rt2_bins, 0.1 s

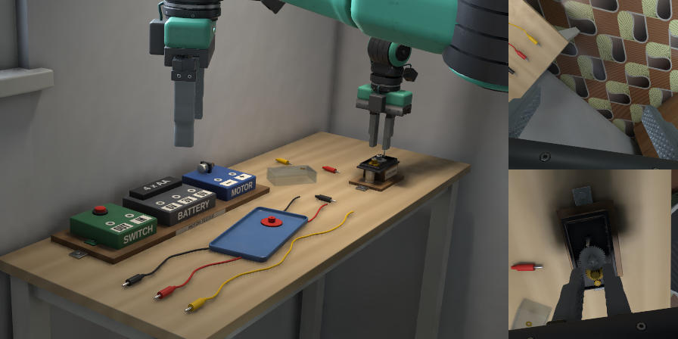R 283 -521 92, 0 0 -100, -83 55 0, 21. L 632 284 334, 0 0 -100, 0 100 0, 110. Base. Camera 554 1164 572, 0 -95 -31, -100 -2 5

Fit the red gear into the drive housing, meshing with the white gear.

0 137 139 132 128 128 128 207 128 128 128 128 128 128 0 128 128 128
